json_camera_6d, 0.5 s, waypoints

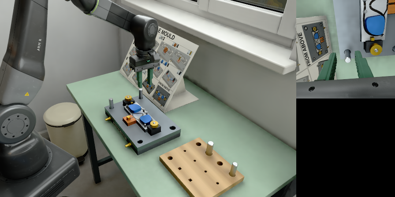R -13 -62 983, -1 83 56, -85 29 -44, 34. Camera 611, 0 -83 -56
{"arm": {"position": [-0.013, -0.062, 0.983], "rotation": [0.524, 0.481, -0.703, -0.852, 0.288, -0.438], "gripper": 0.034}}

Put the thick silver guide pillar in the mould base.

{"arm": {"position": [0.100, 0.014, 0.854], "rotation": [0.524, 0.479, -0.704, -0.852, 0.287, -0.439], "gripper": 0.034}}
